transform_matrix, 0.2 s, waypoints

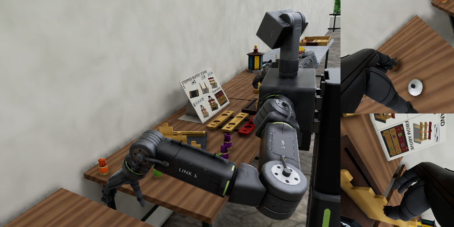R 264 -818 158, -9 -53 -85, 99 -16 0, 33, tips 12 16 104, 17 62 106, 4 62 105, -11 62 102, -23 64 92. L 400 549 251, 0 0 -100, -100 0 0, 81, tips 13 10 103, 18 -89 104, 3 -90 105, -11 -90 102, -24 -88 86. Base. Camera -9 1044 728, 43 -83 -36, -90 -42 -9
right matrix: 0.132 0.987 -0.086 0.264 0.836 -0.158 -0.526 -0.818 -0.533 -0.002 -0.846 0.158; gripper: 0.033; thumb: 0.012 0.016 0.104; index: 0.017 0.062 0.106; middle: 0.004 0.062 0.105; ring: -0.011 0.062 0.102; little: -0.023 0.064 0.092
left matrix: 0.000 -1.000 -0.002 0.400 -1.000 0.000 0.001 0.549 -0.001 0.002 -1.000 0.251; gripper: 0.081; thumb: 0.013 0.010 0.103; index: 0.018 -0.089 0.104; middle: 0.003 -0.090 0.105; ring: -0.011 -0.090 0.102; little: -0.024 -0.088 0.086
base: 0.000 0.000 0.000

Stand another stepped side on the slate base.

right matrix: 0.136 0.987 -0.081 0.262 0.836 -0.158 -0.526 -0.837 -0.532 0.004 -0.847 0.125; gripper: 0.024; thumb: 0.013 0.021 0.104; index: 0.018 0.056 0.106; middle: 0.004 0.058 0.105; ring: -0.011 0.057 0.102; little: -0.023 0.060 0.092
left matrix: 0.000 -1.000 -0.001 0.400 -1.000 0.000 0.001 0.549 -0.001 0.001 -1.000 0.251
